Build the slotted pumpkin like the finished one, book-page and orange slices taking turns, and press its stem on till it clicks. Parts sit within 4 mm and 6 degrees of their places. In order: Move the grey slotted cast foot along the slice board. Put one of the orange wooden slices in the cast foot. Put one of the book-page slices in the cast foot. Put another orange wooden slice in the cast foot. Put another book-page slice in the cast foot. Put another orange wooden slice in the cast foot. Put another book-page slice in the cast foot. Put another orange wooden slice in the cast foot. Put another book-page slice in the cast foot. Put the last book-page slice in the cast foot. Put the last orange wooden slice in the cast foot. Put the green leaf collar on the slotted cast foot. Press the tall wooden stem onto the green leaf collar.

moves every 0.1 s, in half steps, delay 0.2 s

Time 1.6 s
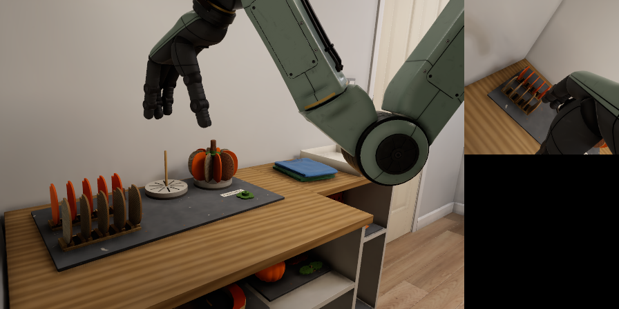C514 R478517384500600500426500567115t519487648i527625649m505626650r484626645e559526366

hold
Rm500498500
Ri497500500m500477498r500488501
Ri495500500m501448482r500451492
Ri493500499m502435455r502430465
Rm502452449r503439437
Rm502479463r504471444
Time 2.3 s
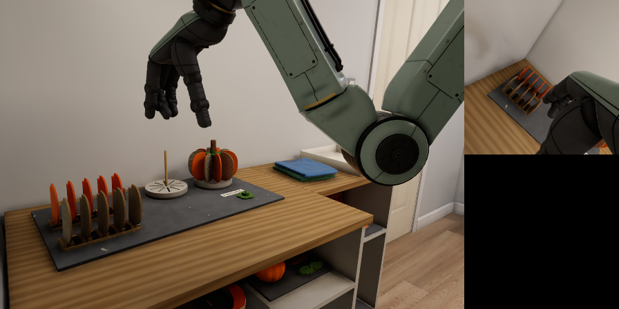C514 R478517384500600500426500567100t519487648i524624649m506587641r483594644e559526366

Rm501495485
Rm501498492r500500491
Ri499500500m500499494
R510504510503500500500t500503501i500497500
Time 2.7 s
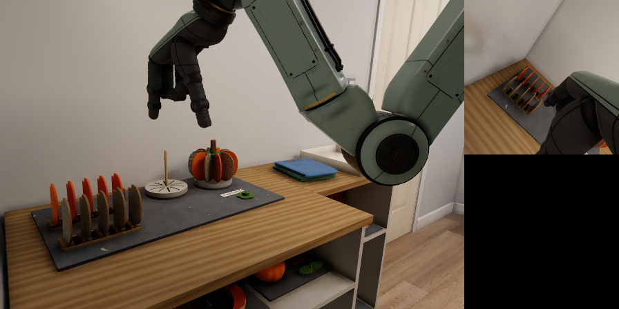C514 R478517384500600500426500567081t520487647i520621650m508553595r487549581e559526366

R526512528t500507501i500494500
R546520550507502499500t500510501i500491500
R564526569510502500500t500511501i500491500
R576530577512504498500t500510500i500490500
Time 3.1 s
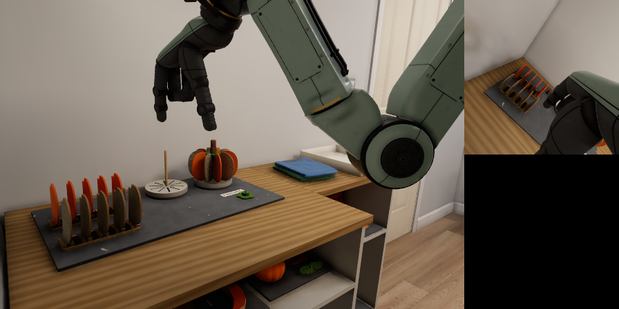C514 R484520390500600503426498567070t520494649i520614650m508552589r487549580e564529368

R580530579512504498500t500511500i500489500
R582530580512504495500t500510500i500489500
R582528580511504494500t500510500i500489500
R583526579508504491500t500510500i500489500
